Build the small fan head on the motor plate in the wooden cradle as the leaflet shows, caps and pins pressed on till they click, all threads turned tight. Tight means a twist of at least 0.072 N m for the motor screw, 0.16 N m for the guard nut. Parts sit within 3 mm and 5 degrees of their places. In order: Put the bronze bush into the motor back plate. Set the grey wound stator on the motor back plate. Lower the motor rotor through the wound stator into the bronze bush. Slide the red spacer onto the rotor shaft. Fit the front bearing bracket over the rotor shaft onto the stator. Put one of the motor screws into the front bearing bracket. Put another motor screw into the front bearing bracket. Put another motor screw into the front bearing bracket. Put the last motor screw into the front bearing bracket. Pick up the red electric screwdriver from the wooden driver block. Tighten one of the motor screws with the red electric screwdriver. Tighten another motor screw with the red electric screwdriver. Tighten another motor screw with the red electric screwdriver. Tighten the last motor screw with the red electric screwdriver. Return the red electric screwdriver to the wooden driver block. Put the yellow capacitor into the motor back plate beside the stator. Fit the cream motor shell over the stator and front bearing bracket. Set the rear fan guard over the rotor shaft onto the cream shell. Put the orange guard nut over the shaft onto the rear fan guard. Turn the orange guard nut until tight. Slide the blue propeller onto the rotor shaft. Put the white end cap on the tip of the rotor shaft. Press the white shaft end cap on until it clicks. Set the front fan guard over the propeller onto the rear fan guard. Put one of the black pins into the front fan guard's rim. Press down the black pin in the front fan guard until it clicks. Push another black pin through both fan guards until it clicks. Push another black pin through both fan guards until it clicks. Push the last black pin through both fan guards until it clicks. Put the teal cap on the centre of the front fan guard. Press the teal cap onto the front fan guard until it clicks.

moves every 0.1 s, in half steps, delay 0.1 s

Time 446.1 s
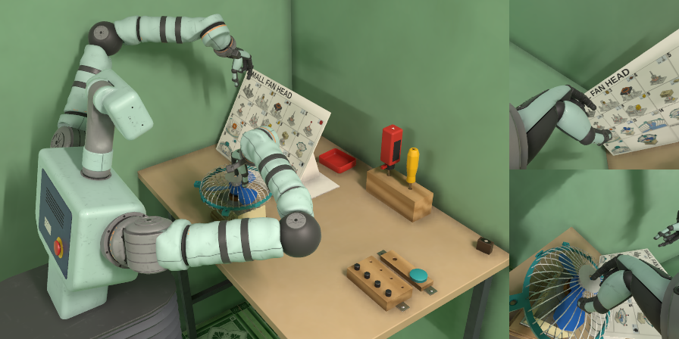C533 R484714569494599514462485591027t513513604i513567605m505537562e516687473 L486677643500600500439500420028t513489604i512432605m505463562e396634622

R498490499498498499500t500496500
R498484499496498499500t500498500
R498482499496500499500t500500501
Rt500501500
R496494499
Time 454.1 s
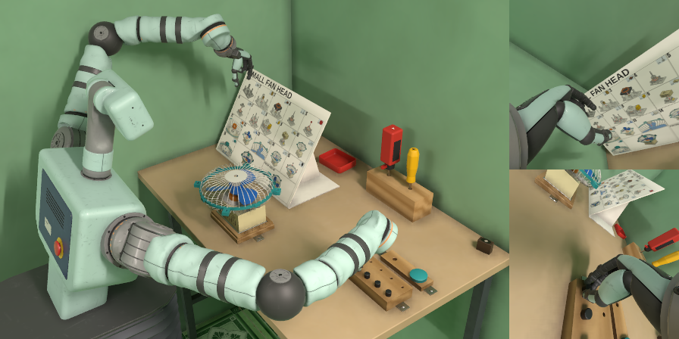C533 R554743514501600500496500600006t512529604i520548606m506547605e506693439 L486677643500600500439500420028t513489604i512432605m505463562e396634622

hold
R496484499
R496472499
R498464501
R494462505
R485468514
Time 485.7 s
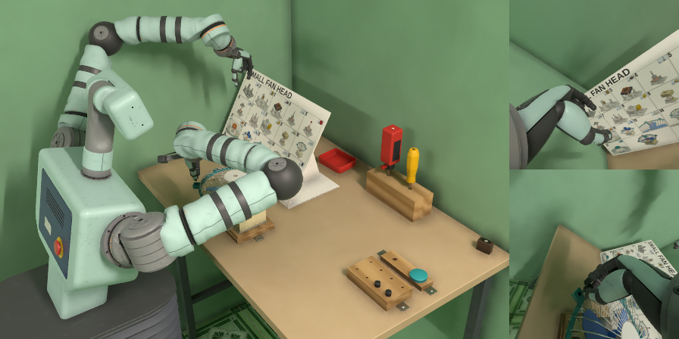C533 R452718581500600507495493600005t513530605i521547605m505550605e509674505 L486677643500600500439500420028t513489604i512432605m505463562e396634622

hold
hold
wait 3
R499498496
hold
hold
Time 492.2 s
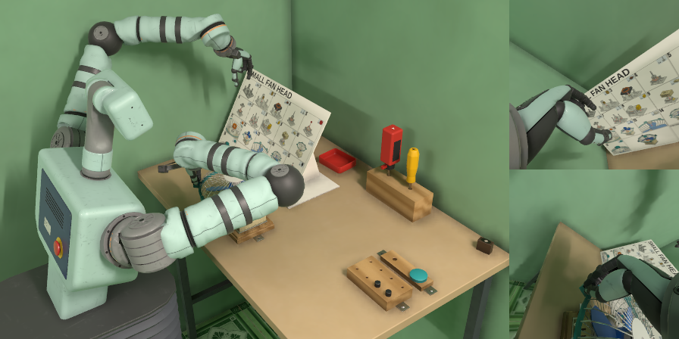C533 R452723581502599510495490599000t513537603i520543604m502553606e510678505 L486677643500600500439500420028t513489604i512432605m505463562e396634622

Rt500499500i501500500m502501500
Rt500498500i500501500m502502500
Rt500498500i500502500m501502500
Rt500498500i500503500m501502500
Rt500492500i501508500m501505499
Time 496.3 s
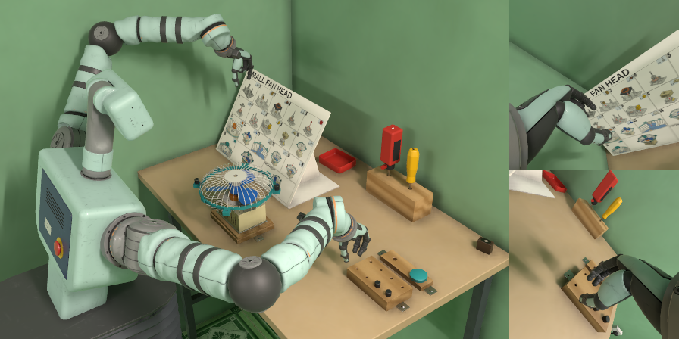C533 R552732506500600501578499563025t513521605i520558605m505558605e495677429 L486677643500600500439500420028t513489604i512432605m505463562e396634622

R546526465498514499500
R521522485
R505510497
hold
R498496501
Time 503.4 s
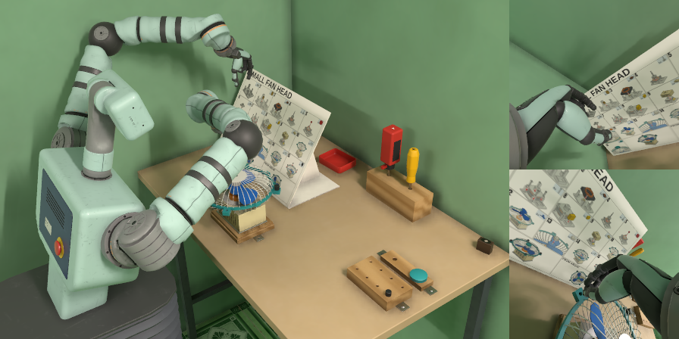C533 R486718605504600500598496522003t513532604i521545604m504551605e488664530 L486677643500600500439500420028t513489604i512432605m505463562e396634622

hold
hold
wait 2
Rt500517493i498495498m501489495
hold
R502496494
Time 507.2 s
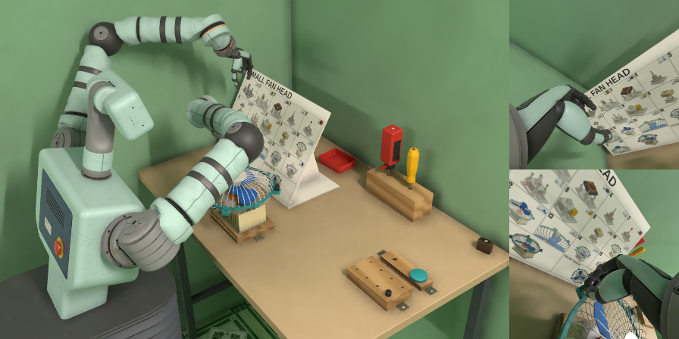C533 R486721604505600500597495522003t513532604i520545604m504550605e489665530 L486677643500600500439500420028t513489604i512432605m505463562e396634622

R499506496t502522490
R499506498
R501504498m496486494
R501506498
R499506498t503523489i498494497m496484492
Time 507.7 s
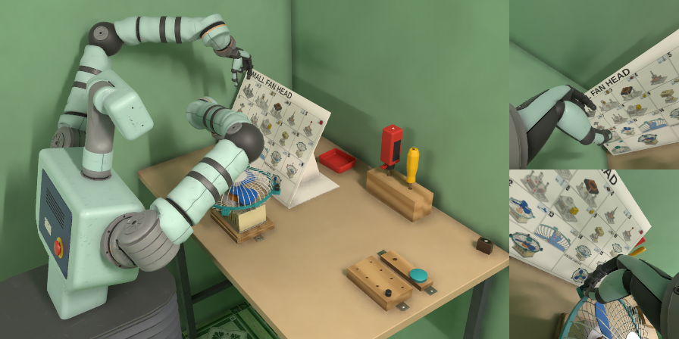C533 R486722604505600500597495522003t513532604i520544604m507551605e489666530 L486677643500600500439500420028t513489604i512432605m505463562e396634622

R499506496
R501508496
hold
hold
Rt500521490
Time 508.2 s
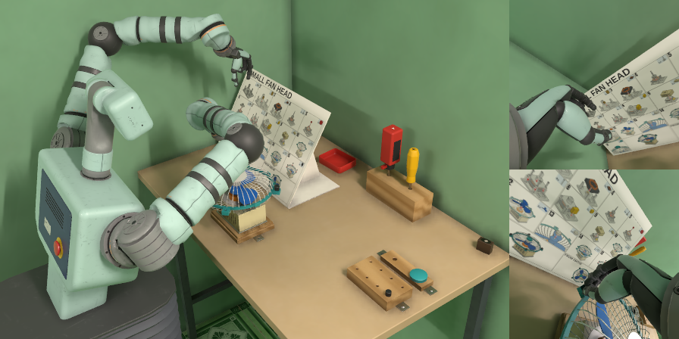C533 R486722604505600500597495522002t514533604i520545604m506551605e489666530 L486677643500600500439500420028t513489604i512432605m505463562e396634622

R501508496
hold
hold
R499504496
hold
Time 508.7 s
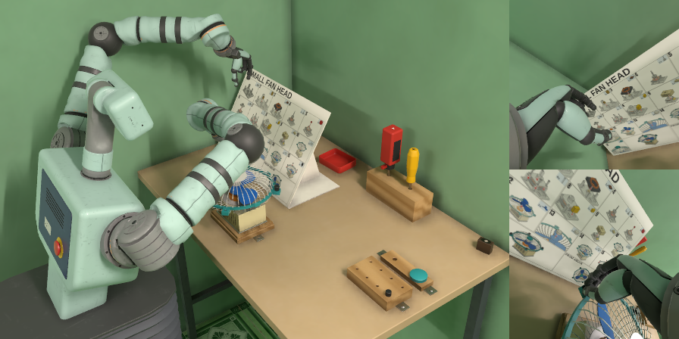C533 R486723604505600500597495522003t514533604i520545604m506551605e489666530 L486677643500600500439500420028t513489604i512432605m505463562e396634622

hold
R501496496
Rt500519492i498494498m499487494
R499496496t500507498i499498499m500495498
Rt500499500i500501500m500501500
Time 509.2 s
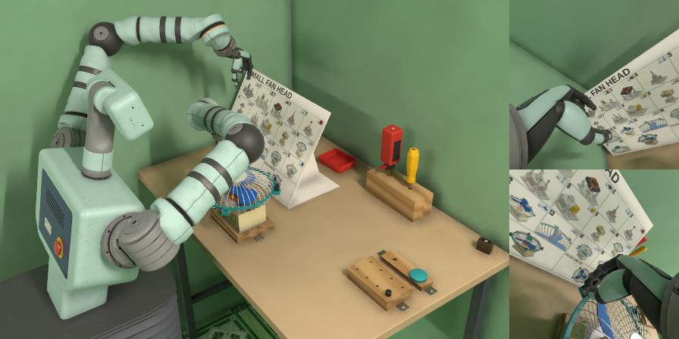C533 R486723604505600500597495522003t514533604i520546605m506551605e489666530 L486677643500600500439500420028t513489604i512432605m505463562e396634622

Rt500499500i500501500m500501500
Rt500498500i500502500m500502500
Rt500498500i500502500m500502500
Rt500494500i500506500m500504500
Rt499494500i500508500m500504499
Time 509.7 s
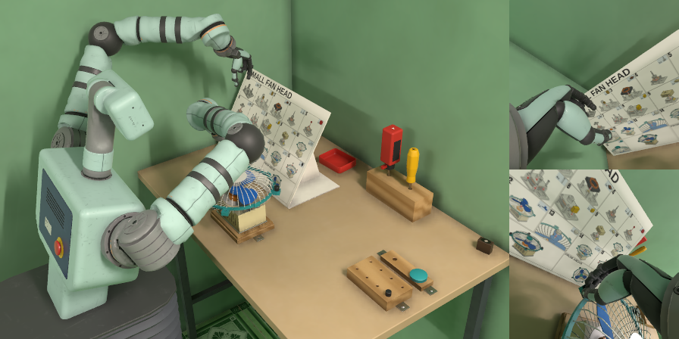C533 R486723604505600500597495522009t514530604i520548605m506554606e489666530 L486677643500600500439500420028t513489604i512432605m505463562e396634622

Ri500508500
Ri500504501m499500500
Rt499499500i500501501m500498501
hold
Ri500499500m500498500
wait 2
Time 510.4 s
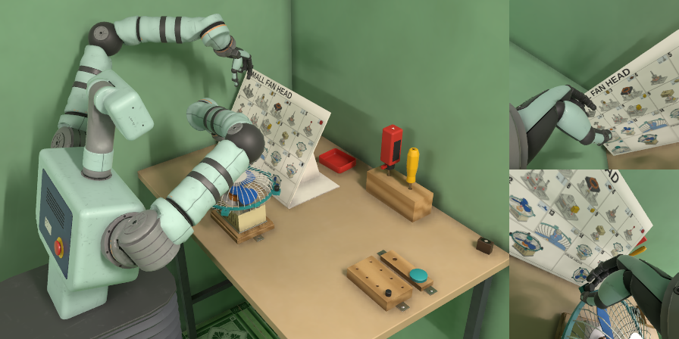C533 R486723604505600500597495522019t513524604i520556605m505555605e489666530 L486677643500600500439500420028t513489604i512432605m505463562e396634622

R499474498
R499452496t500497500i500502500m500503500
R503444490
R509448482500496500500m500502500
R526460462500490500500
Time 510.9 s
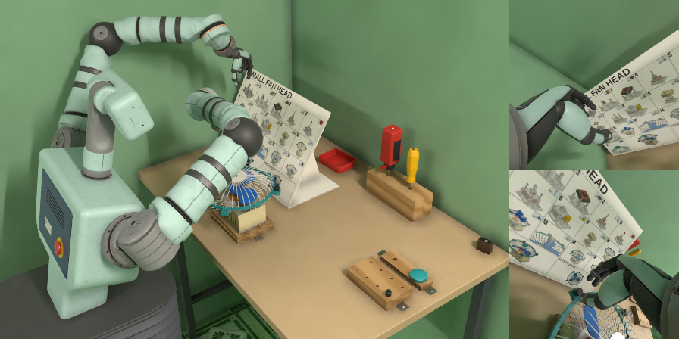C533 R487712602505600500597495523023t513521604i520557605m505558605e489660527 L486677643500600500439500420028t513489604i512432605m505463562e396634622

R540474441499486502500
R557486421499480502500
R567496407499476502500e575526393
R571502400498478501500e569538387
R571508400498480501500
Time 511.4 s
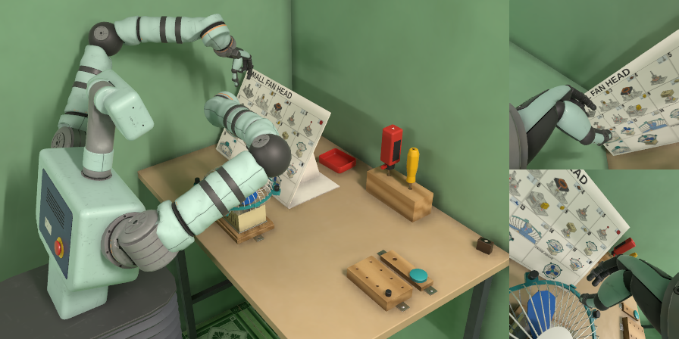C533 R503709581504600501591496541024t513521604i520557605m505558605e506663501 L486677643500600500439500420028t513489604i512432605m505463562e396634622

R569516401499476502500
R569520401498470501500
R571524402498472501500
R568528403498474501500
R568528403498474499500
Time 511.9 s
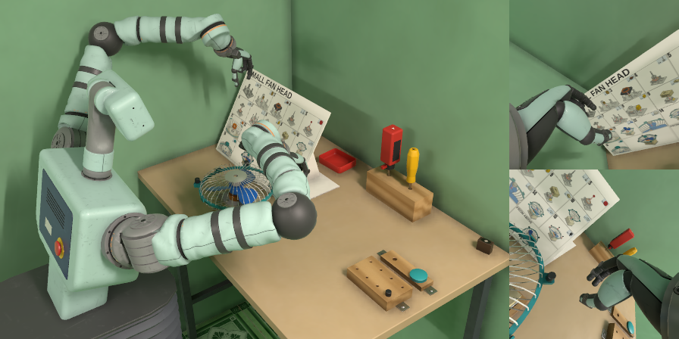C533 R522716554503600501578497563024t513521604i520558605m505558605e513676465 L486677643500600500439500420028t513489604i512432605m505463562e396634622

R568528405500476500500
R568528405499476502500
R568528405498474501500
R568526405498474501500
R568526405500474500500
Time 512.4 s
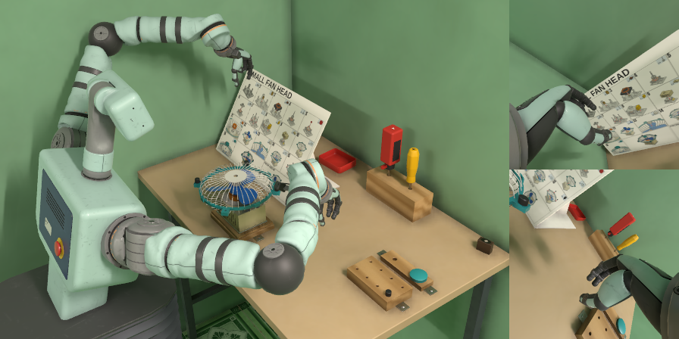C533 R539723530502600501563498578024t513521604i520558605m505558605e505680442 L486677643500600500439500420028t513489604i512432605m505463562e396634622

R568528405500474500500
R568528405498476499500
R568526405498476499500
R565526407498474499500
R558524415498476499500
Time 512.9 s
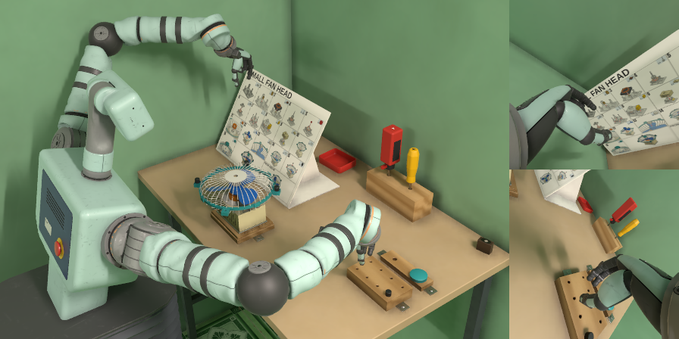C533 R560732502500600501540499592024t513521604i520558605m505558605e498682431 L486677643500600500439500420028t513489604i512432605m505463562e396634622

R551522427498478499500
R533522453498486499500
R515520477498494499500e511512512
R502510492
hold
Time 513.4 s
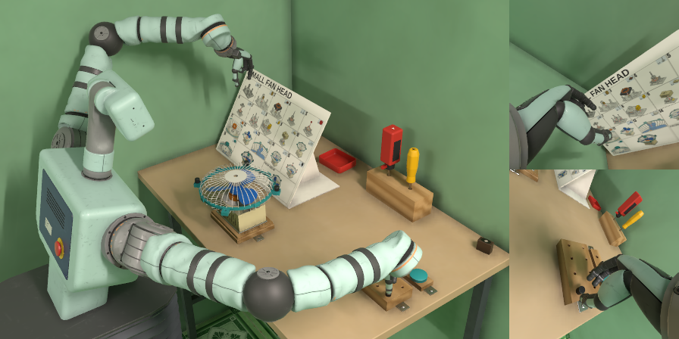C533 R569739490500600501530499595024t513521604i520558605m505558605e500686432 L486677643500600500439500420028t513489604i512432605m505463562e396634622

hold
R498496501
hold
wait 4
R495496503
R494496505
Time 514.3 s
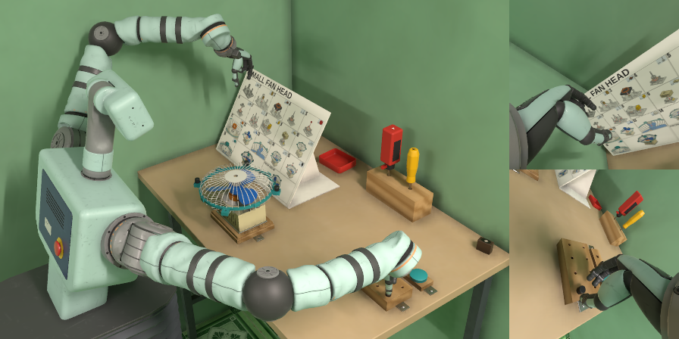C533 R569739490500600500530500595024t513521604i520558605m505558605e500686433 L486677643500600500439500420028t513489604i512432605m505463562e396634622

hold
hold
R497510503
R496522505
R497518503
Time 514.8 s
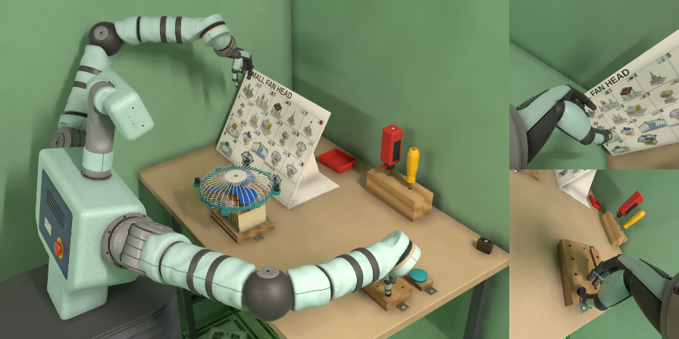C533 R568741491500600500530500595024t513521604i520558605m505558605e501687433 L486677643500600500439500420028t513489604i512432605m505463562e396634622

R498510501
R496504499
hold
hold
R498496501t500503500i500497500m500497500
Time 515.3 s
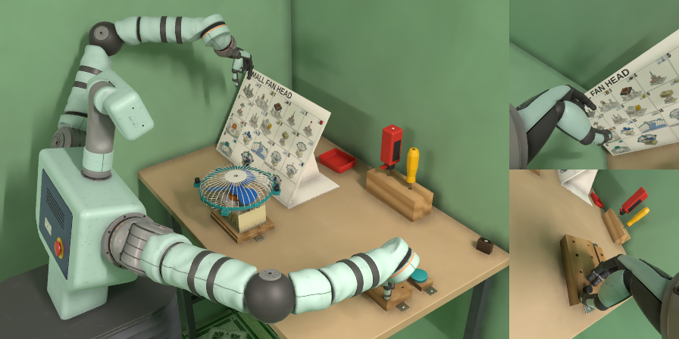C533 R568743491500600500530500595024t513521604i520557605m505558605e501688433 L486677643500600500439500420028t513489604i512432605m505463562e396634622

Rt500506500i500494500m500495500
Rm500495500
Rt500505500i500494500m500495500
Rt500504500i500494500m500495500
Rt500504500i500494500m500495500
Rt500499500i500494500m500494500
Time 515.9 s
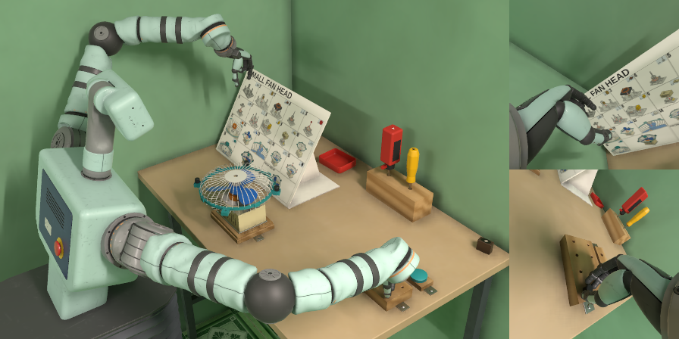C533 R568743491500600500530500595009t513527605i520549606m505550606e501688433 L486677643500600500439500420028t513489604i512432605m505463562e396634622

Rt500501500m500499500
Rt500509497i499497498m500497498
Rt501517494i498496497m500495496
Rt502521492i498494496m499492495
Rt502518493i498493497
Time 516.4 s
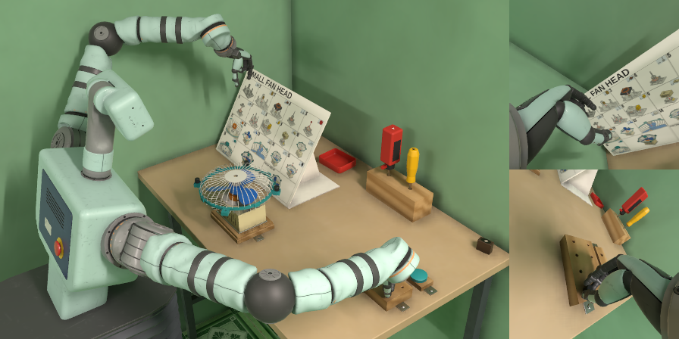C533 R568744491500600500530500595006t513529604i520546605m506549605e501688433 L486677643500600500439500420028t513489604i512432605m505463562e396634622

Ri498492497
Rt501516494
hold
hold
R498484501
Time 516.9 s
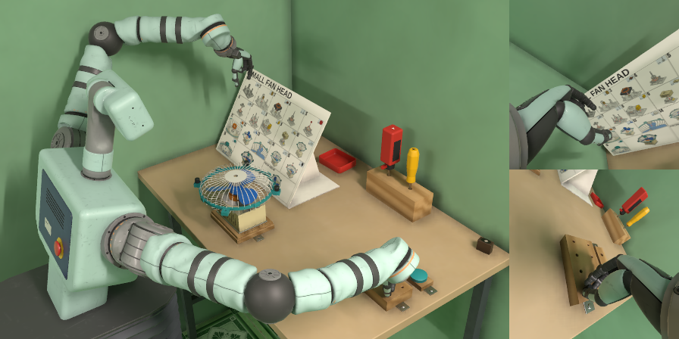C533 R568744491500600500530500595005t513530604i520546605m504548605e501688433 L486677643500600500439500420028t513489604i512432605m505463562e396634622

R498470501
R496464501
R493464502500498500500
R478470510500492500500
R460476522500484500500
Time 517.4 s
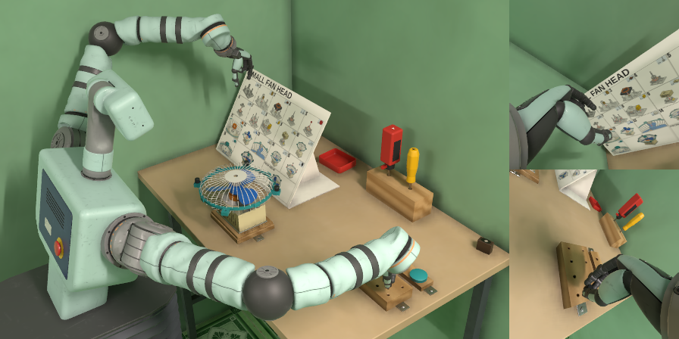C533 R567736492500600500527500596005t513530604i520546605m504548605e500685432 L486677643500600500439500420028t513489604i512432605m505463562e396634622

R434476539502474501500
R411472553502464501500
R401470559502458501500
R399468560502456501500
R396468561501456502500t499515494
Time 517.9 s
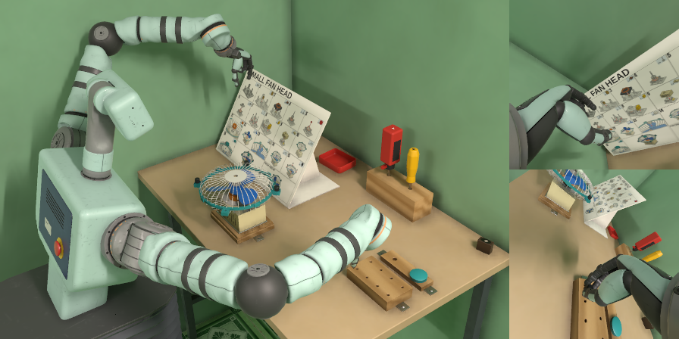C533 R544729506501600501494499600004t513530604i520546605m504548605e497681430 L486677643500600500439500420028t513489604i512432605m505463562e396634622

R396468561503458503500e512498516
R396470561503458503500e517498522
R396470561503456503500
R398468562503456503500
R398468564501456502500
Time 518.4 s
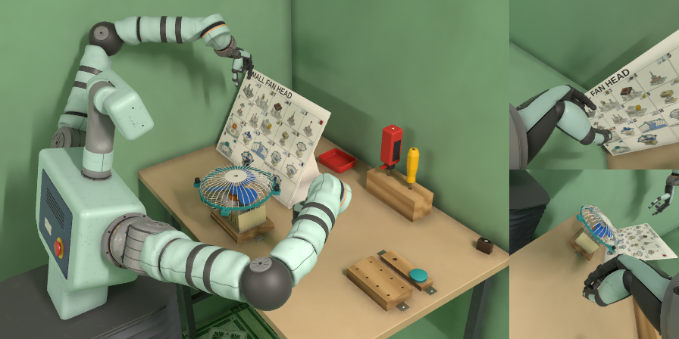C533 R516721523499600503455497589004t513530604i520546605m504549605e501681435 L486677643500600500439500420028t513489604i512432605m505463562e396634622

R396470563501458502500
R396470561504458501500
R396468561504456501500e539506578
R396470561503456503500
R404476557501460502500
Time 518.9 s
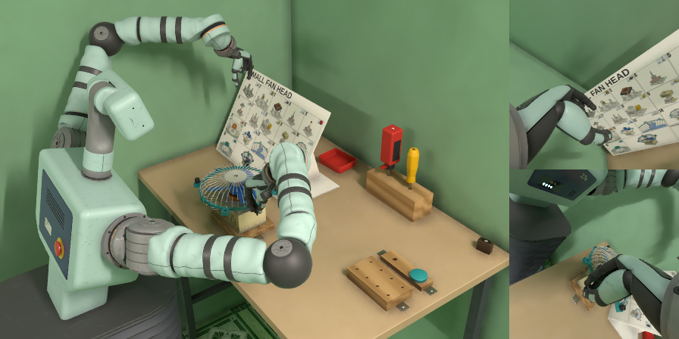C533 R489714540497600504424495564004t512530604i520546605m504549605e511683454 L486677643500600500439500420028t513489604i512432605m505463562e396634622

R414482552501464502500
R434498539504474501500
R455514524502482501500
R476524510
R491526503502498501500
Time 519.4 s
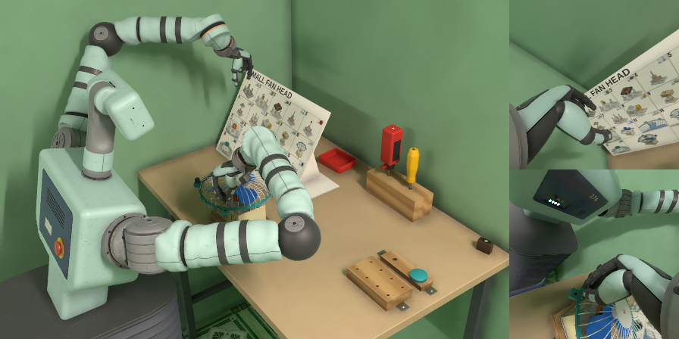C533 R474716549496600503411495546004t512530604i520546605m504549605e515686470 L486677643500600500439500420028t513489604i512432605m505463562e396634622

R498516499
R499504498
hold
hold
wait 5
R499498498
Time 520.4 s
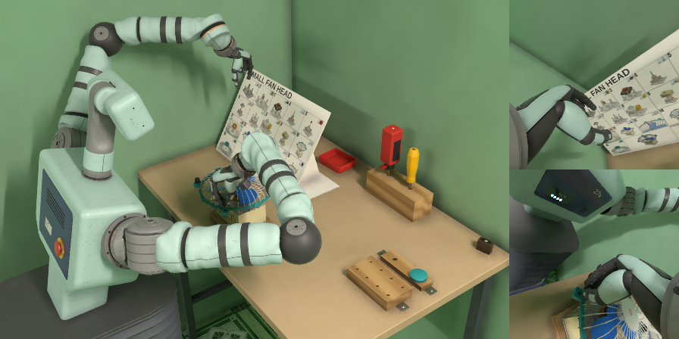C533 R474718549495600504411494546004t512530604i520546605m504549605e516688470 L486677643500600500439500420028t513489604i512432605m505463562e396634622

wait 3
R501500498501500502500
R502504499502500507500
R502506499502500507500
R501504498
R499502498
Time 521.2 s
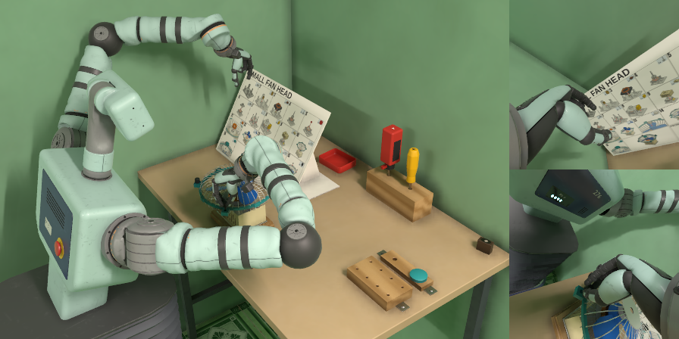C533 R474720549492600505412490546004t512530604i520546605m504549605e516690468 L486677643500600500439500420028t513489604i512432605m505463562e396634622

R496502499
R498502499
R498504499
hold
R498502499
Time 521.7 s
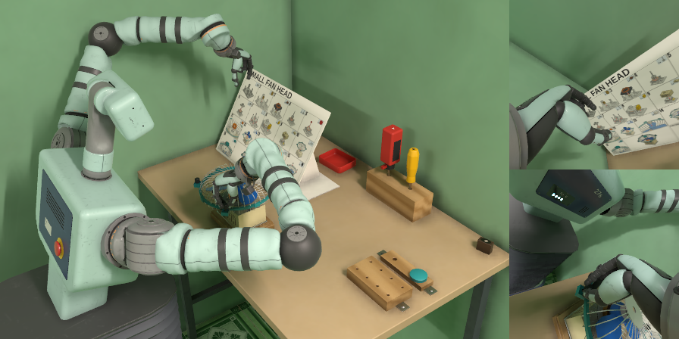C533 R474721548492600505412490546004t512530604i520546605m504549605e516691468 L486677643500600500439500420028t513489604i512432605m505463562e396634622

R498502499
R498502499
hold
hold
Rt500516494i498492497m500490496
R498502501t500520492i498490496m500488495
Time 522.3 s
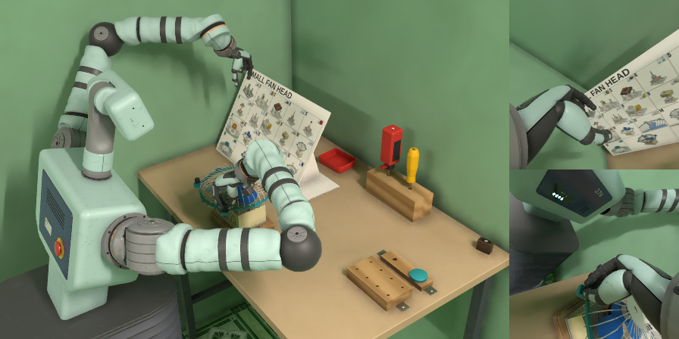C533 R474721548491600505412490546004t512530604i520546605m504549605e516691468 L486677643500600500439500420028t513489604i512432605m505463562e396634622

R498504501t500521491i498489495m500488494
R498506499t501521491
R498506499i497491496
R498506499i497494498m500486493
R498506499
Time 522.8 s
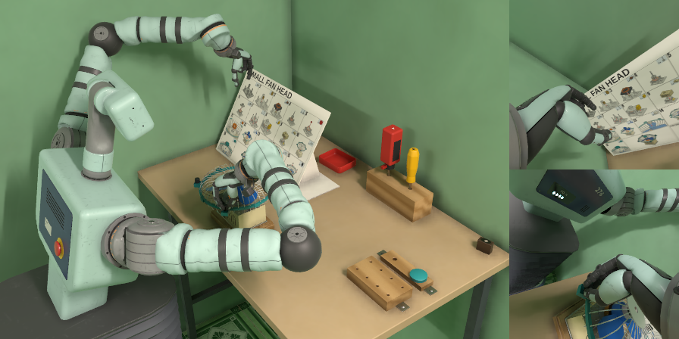C533 R474722549492599505412490546002t512532603i520542604m504550606e516691468 L486677643500600500439500420028t513489604i512432605m505463562e396634622

hold
R498508499
Rt503519492i498494497m499486493
R499508502
hold
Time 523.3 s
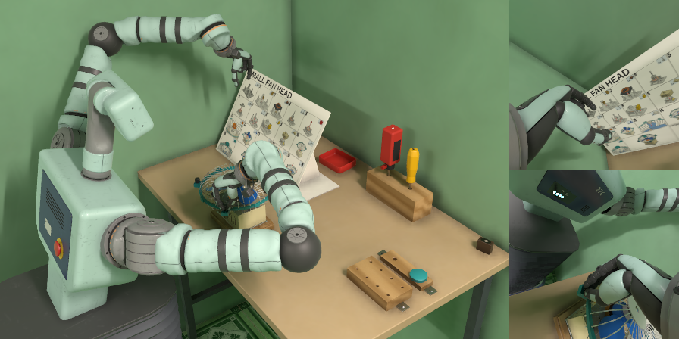C533 R474722548492599505412490546002t511532603i520542604m506551606e516692468 L486677643500600500439500420028t513489604i512432605m505463562e396634622

R500508500500500500500m499484491
hold
Rt504519492m498485492
Rt506519492i499497498
Ri499498499m495482491
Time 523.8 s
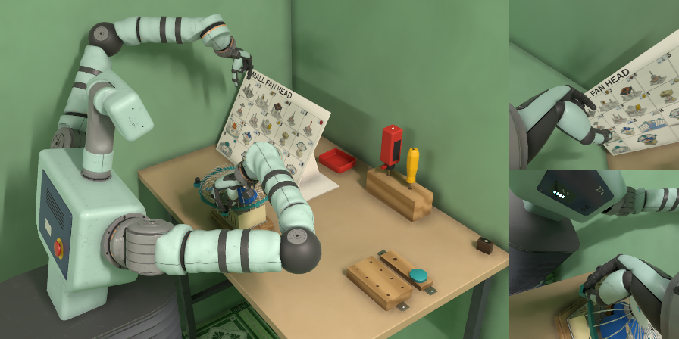C533 R474723548491599505412490546001t509532603i519540603m509552606e516692468 L486677643500600500439500420028t513489604i512432605m505463562e396634622

R497502503
Rt508519492m496481490
hold
R498498501t508521491m498481489
R498496501t505524489i498492496m503484491
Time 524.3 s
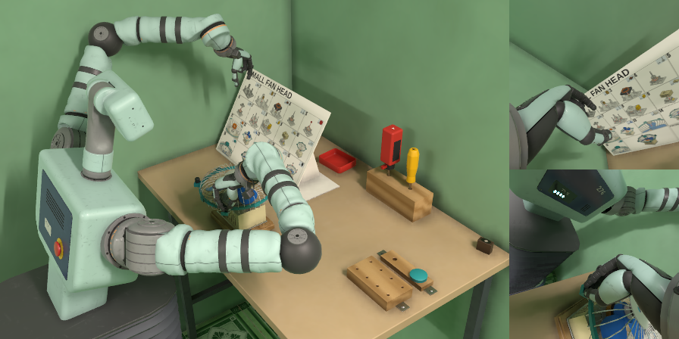C533 R474723548491599506412490545000t513533603i519543604m501548605e516692468 L486677643500600500439500420028t513489604i512432605m505463562e396634622

R499494502t503520491
Rt500508497i498496498m500492497
Rt498498500i499499500m499500500
Rt498498500i499500500m500501500
Rt499498500i499500499m499502499
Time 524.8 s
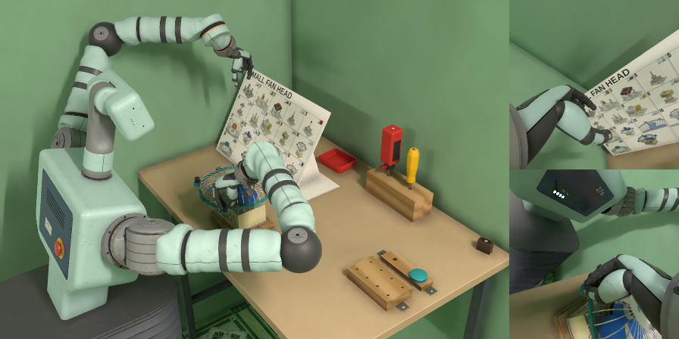C533 R474723549491599505412490546003t514532603i520546605m502549605e516692468 L486677643500600500439500420028t513489604i512432605m505463562e396634622

Rt499498500i500501499m499503499
Rt499495500i500504499m499505499
Rt499494500i500508500m500506500
Rt500495501i500510501m502507501
Ri500509501m504507501
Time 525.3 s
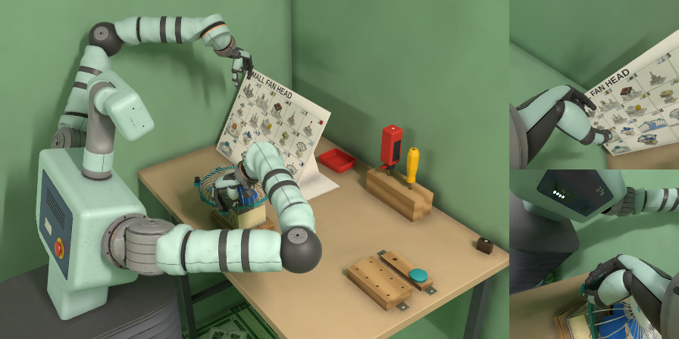C533 R474722549491599506412490546014t513526603i520551604m501554604e516692468 L486677643500600500439500420028t513489604i512432605m505463562e396634622

Rt500498501i500504501m504505501
Ri500499500m503501500
Rm501497500
Ri500498500m500496500
hold
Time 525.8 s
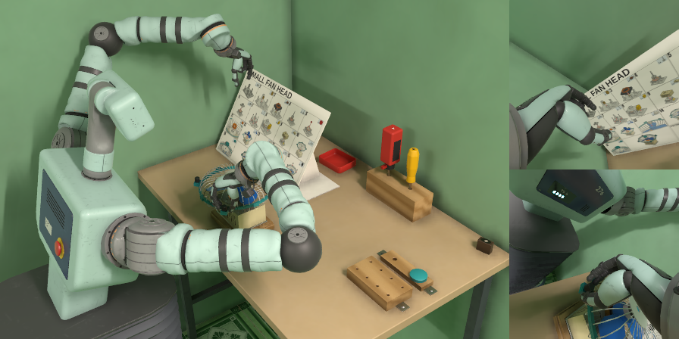C533 R474722549491599505412490546020t513524604i520556605m506558605e516692468 L486677643500600500439500420028t513489604i512432605m505463562e396634622

hold
hold
R501476498
R503456497t500497500i500503500m500503500
R514454494500504500500t500491500i500509500m500508500
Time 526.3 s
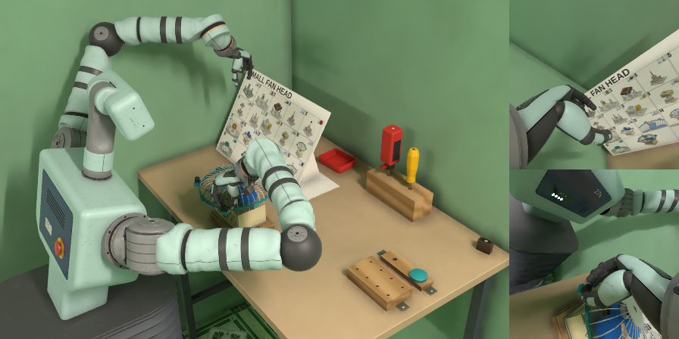C533 R475718549492599505412490546020t513523604i520556605m505556605e516689468 L486677643500600500439500420028t513489604i512432605m505463562e396634622

R531460488500512500500t500486500i500514500m500514500
R556474479498526499500t500486500i500513500m500513500
R577488471498536499500
R594500465498538499500i500504500
R603508463496538499500
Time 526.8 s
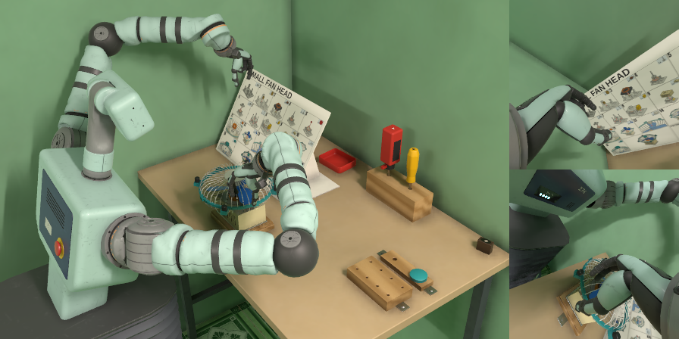C533 R492713542493600506426490567051t513508605i520571605m505571605e512686455 L486677643500600500439500420028t513489604i512432605m505463562e396634622

R602514465496544499500
R598518466496550499500
R598522466496550499500
R600526465497548497500e485494473
R603528463497546497500
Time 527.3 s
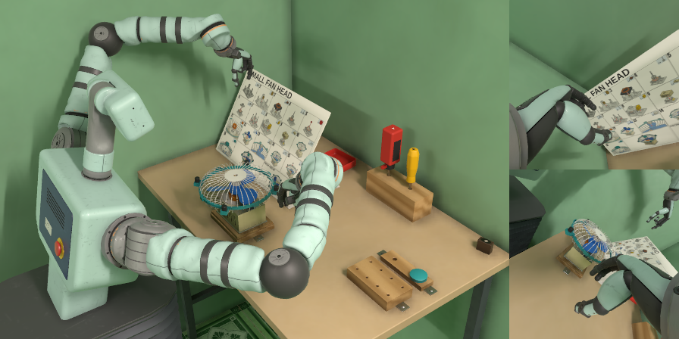C533 R518718534494600506458492590052t513507605i520571605m505571605e508685445 L486677643500600500439500420028t513489604i512432605m505463562e396634622

R604528464496546499500
R604530464496546499500
R606530465495548496500
R604528464495548496500
R604528466497546497500
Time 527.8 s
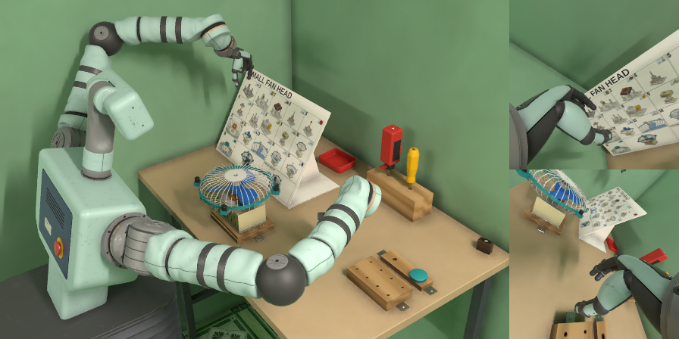C533 R548727524497600504501496600052t513507605i520571605m505571605e506686441 L486677643500600500439500420028t513489604i512432605m505463562e396634622

R604528466497546497500
R604528466497546497500
R604528464495548496500
R601528467495546496500
R585524475497542497500e519512547
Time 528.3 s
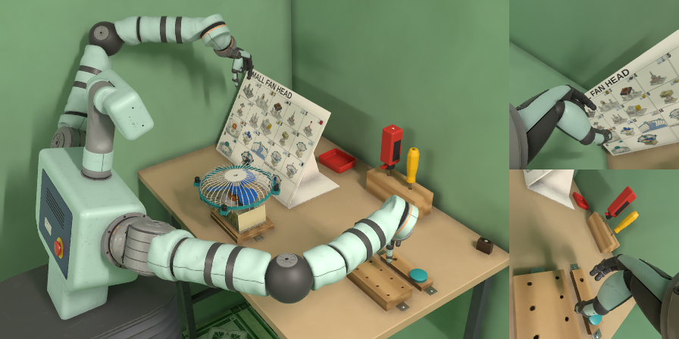C533 R577735513498600502543499590052t513507605i520571605m505571605e509691447 L486677643500600500439500420028t513489604i512432605m505463562e396634622

R562520481497534497500
R539522489497520495500
R518524495
R504516499
hold
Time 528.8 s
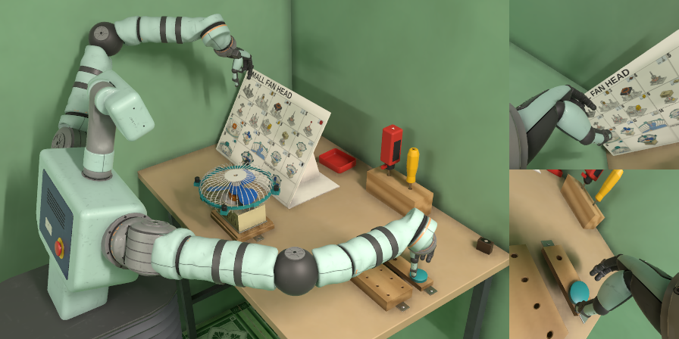C533 R591742509500600500561500580052t513507605i520571605m505571605e513695456 L486677643500600500439500420028t513489604i512432605m505463562e396634622

hold
hold
hold
R498496501
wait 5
R496494501
hold
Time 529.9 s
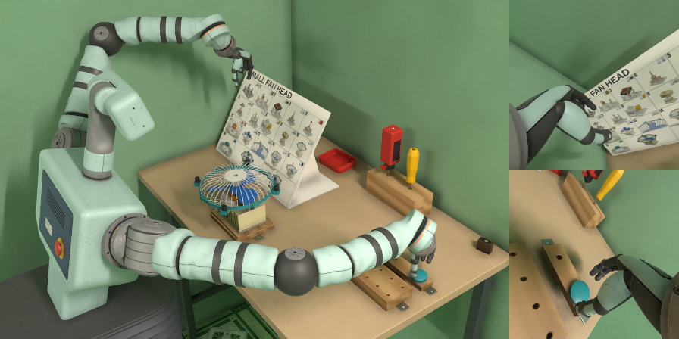C533 R591743509500600500561500580052t513507605i520571605m505571605e513695456 L486677643500600500439500420028t513489604i512432605m505463562e396634622

hold
R496496501
hold
R496498499
R496508499
R496520499
R496522499
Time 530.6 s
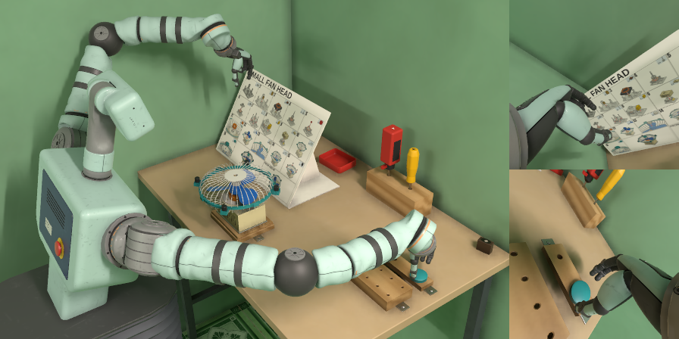C533 R590743509500600500561500580052t513507605i520571605m505571605e513695455 L486677643500600500439500420028t513489604i512432605m505463562e396634622

R494516498
R496506501500500500500
hold
R496496501
Rt500503500i500498500m500497500
